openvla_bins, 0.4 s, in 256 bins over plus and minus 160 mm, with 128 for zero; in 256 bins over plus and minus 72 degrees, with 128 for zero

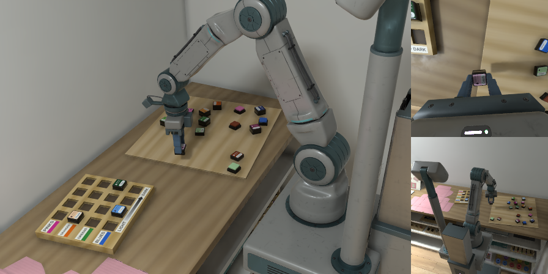R -79 27 1437, 5 84 55, 16 -55 82, 32. Base. Camera 877, -5 -84 -54

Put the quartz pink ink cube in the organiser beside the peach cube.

62 155 91 130 165 152 47 128 128 128
